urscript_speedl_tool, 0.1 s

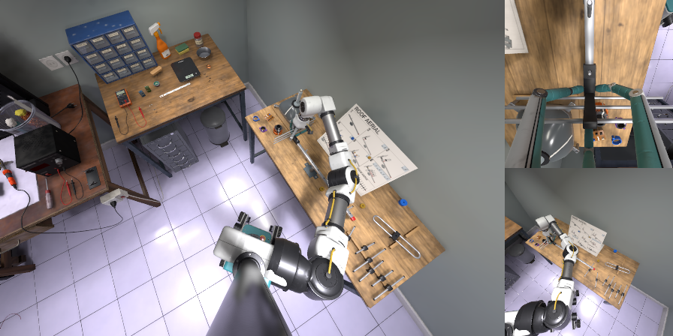R 245 951 582, -5 100 8, -100 -5 2, 22, tips 0 -18 199, 18 11 199, -12 6 197. Base. Camera 1035, 0 93 36, 100 0 0

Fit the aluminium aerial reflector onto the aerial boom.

speedl(in_tool([0.000, 0.000, 0.000, 0.00, 0.00, 0.00]), a=5)
rq_move(210)
set_thumb([0.000, -0.040, 0.000])
set_index([0.029, 0.018, 0.000])
set_middle([-0.050, 0.030, 0.003])
set_base([0.000, 0.000, 0.00])
